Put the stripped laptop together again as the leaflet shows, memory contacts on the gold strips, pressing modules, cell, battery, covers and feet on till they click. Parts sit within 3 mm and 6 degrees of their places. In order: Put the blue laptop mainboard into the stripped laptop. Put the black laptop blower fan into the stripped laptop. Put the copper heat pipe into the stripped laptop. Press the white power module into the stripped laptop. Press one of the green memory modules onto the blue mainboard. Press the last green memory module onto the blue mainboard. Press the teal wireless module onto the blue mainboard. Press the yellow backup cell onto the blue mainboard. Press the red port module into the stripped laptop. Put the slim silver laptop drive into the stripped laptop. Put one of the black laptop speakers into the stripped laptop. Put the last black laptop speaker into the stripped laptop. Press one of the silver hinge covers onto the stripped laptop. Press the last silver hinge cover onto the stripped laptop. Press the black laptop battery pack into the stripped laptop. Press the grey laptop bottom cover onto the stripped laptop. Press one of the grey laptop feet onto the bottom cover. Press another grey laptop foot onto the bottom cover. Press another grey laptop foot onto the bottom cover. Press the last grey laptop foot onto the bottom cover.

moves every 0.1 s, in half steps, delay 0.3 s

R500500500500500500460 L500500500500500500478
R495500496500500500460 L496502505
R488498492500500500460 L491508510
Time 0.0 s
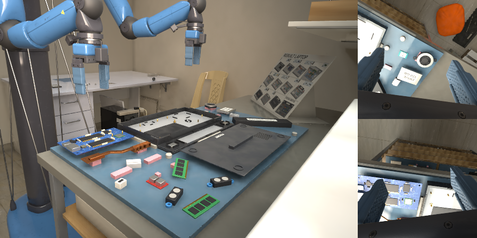C518 R440540431500600500537500593094e369504459 L519524510500600500537500593094e449489541

R468500476500500500460 L472520529500504500500
R441502455500500500465 L448534553500508500500
R416502439 L427542574500508500500
R403500428 L414546589500510500500
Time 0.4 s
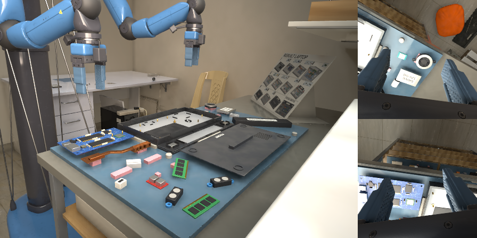C518 R438540429500600500537500593066e368504459 L517525512500600500537500593072e448490542

R408500432 L410546596500512500500
R427500444 L410546596500512500500
R457500464 L410538596502512501500
R480502483 L410528596502512501500
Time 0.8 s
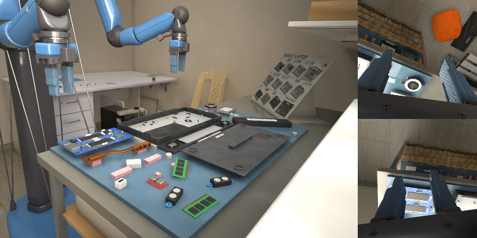C518 R420541415501600500537499593038e361504463 L501535529500600500544500590072e432499552

L413516593502510501500
L419506588502510501500
L435500570502508501500
L457498545502506501500
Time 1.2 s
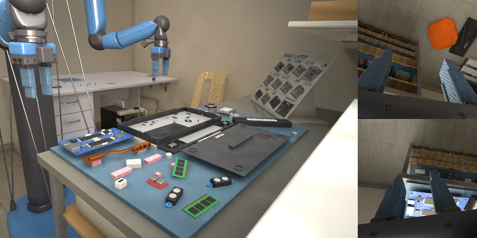C518 R412541409500600500537500593038e360504465 L481542550500600500552500586072e407504561

R501500498 L478500523
L495502509
hold
L502500501
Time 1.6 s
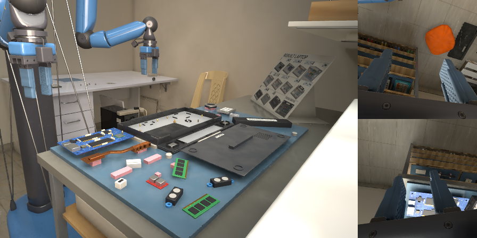C518 R412541409500600500537500593038e360504466 L468542563501600500556500583072e391503561

hold
hold
hold
hold
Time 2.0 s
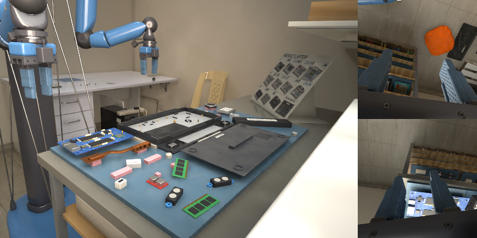C518 R412541408500600500537500593038e360504465 L468542563500600500556500583072e390503561

B502501499
B506502496
B511504491
B516506486
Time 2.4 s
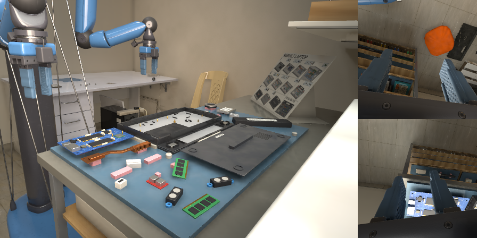C518 R412541408500600500537500593038e360504465 L468542563500600501556499583072e390503561

R504500499 B522508483
B527509479
B531511476
B534512473
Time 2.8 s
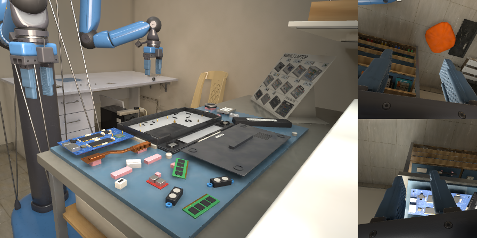C518 R414541407500600500540500592038e363504466 L475542560500600500559499581072e396503560

B537513471
B539513469
B540514468
B541514467
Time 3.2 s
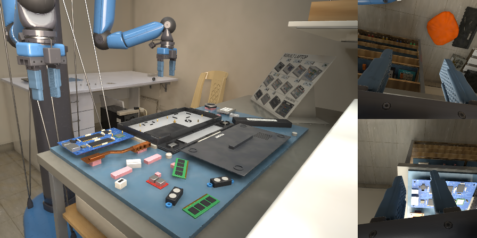C518 R421541403500600500547500588038e374504465 L493542550500600500565499576072e413503557

B541514468
B539513469
B537513470
B535512472
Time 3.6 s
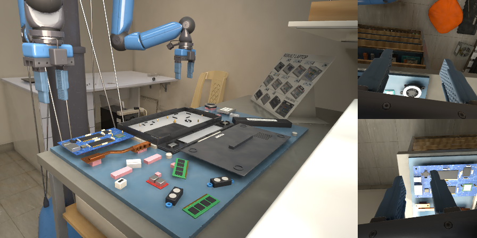C518 R428541397500600500555500583038e387504463 L514542536500600500572500569072e435503551

B532511475
B528510478
B523509482
B518507485
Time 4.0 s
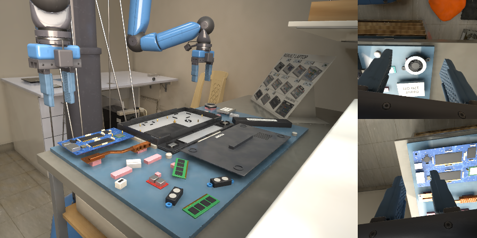C518 R434541390500600500562500578038e399504460 L533542522500600500578500563072e455503543

B513505489
B507503494
hold
hold
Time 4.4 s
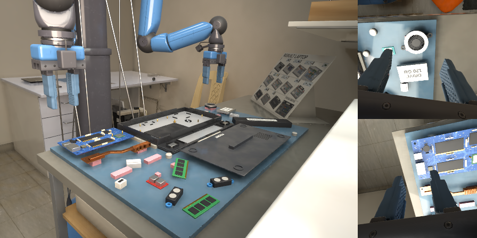C518 R438541386500600500566500575038e407504458 L543542513500600501581500558072e468503538

hold
hold
hold
hold
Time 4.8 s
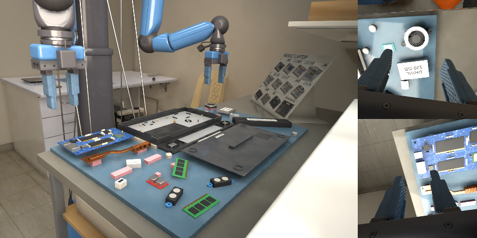C518 R437541386500600500567500574038e408504458 L543542512500600500582499558072e470503537

L500500500
hold
hold
R500502500 L500502500
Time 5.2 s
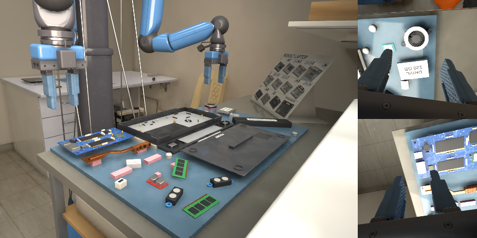C518 R438541386500600500567500574038e408504458 L544542512500600500582500558072e470503537

R500514500e500514500 L500514500e500514500
R500530500e500532500 L500530500e500532500
R500544500e499542502 L500544500e500542500
R500550500e499542502 L500550500e498542501
